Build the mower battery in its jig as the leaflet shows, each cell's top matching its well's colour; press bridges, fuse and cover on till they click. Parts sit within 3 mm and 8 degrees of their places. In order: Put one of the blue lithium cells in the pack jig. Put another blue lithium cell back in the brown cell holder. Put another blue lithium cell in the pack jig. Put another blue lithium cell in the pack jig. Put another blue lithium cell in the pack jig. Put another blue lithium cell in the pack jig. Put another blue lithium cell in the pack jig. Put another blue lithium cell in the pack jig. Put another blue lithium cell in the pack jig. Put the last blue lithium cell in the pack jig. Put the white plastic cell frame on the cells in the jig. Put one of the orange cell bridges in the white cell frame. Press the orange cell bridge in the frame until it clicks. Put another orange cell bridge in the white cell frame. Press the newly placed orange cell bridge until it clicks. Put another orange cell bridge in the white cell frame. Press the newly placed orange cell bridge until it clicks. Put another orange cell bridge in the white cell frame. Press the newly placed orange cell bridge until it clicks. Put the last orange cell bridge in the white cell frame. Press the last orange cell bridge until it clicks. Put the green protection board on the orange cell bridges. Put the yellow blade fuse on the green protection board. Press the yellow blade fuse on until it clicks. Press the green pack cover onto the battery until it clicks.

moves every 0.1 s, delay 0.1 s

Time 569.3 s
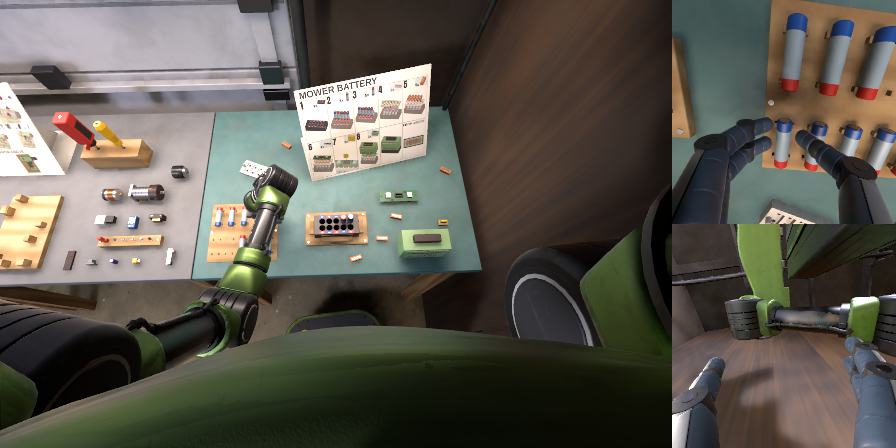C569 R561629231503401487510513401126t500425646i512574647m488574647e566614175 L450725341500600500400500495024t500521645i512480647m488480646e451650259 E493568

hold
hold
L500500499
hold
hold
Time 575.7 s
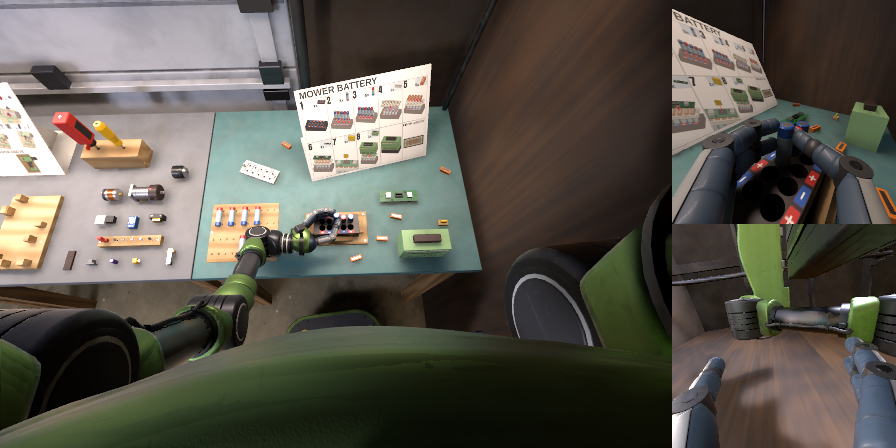C569 R561629231503401487510513401126t500425646i512574647m488574647e566614175 L502713337580500560560501420012t500517644i512487646m488487646e447651257 E493568

L500503500
hold
hold
hold
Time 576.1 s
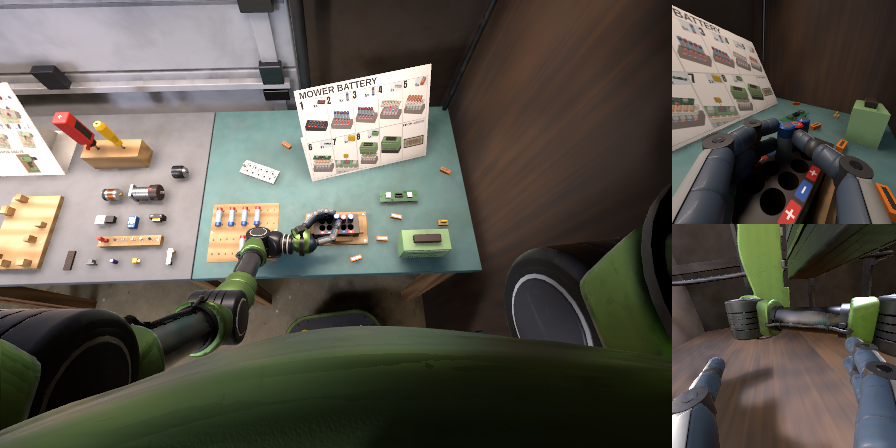C569 R561629231503401487510513401126t500425646i512574647m488574647e566614175 L502714337580500560560501420012t500517644i512487646m488487646e447650259 E493568

Lt500494498i500504498m500506498
Lt500499500i500501500m500501500
L500501500t500501500i500499500m500499500
L499500499t500503500i500498500m500498500
L495497496t500503500i500497500m500497500
L490493492
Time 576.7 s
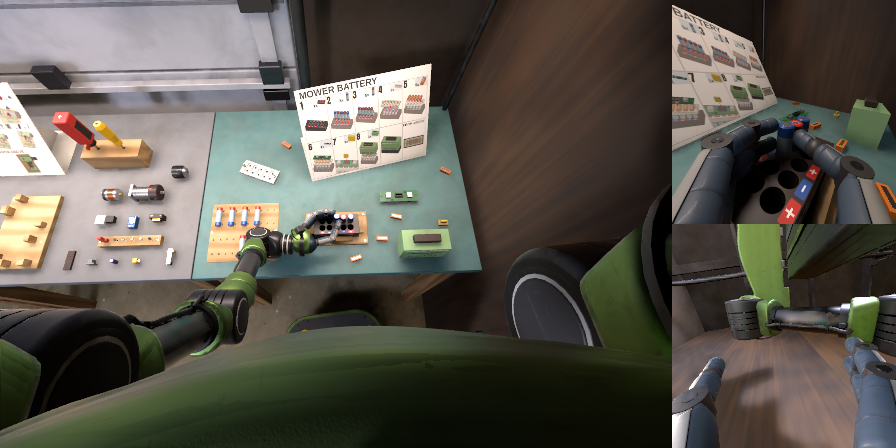C569 R561629231503401487510513401126t500425646i512574647m488574647e566614175 L502714337580500560560501420016t500519645i512485646m488486646e447650259 E493568

L487491490t500501500i500496500m500496500
L487490490
L491493493i500497500m500497500
Lm500498500
